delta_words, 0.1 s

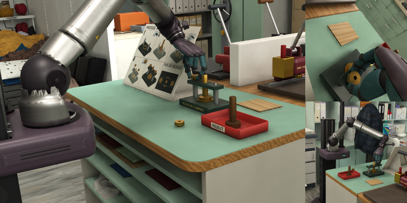R 132 276 1309, 0 100 0, 79 0 -61, 21, tips 14 28 124, 23 64 125, 5 64 125, -10 42 56, -22 42 51. Camera 382, -2 27 96, 100 7 0

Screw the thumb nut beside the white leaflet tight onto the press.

R left 1 tipaway 0 close 15t504526491i499487496m500489495r500500500l501499501
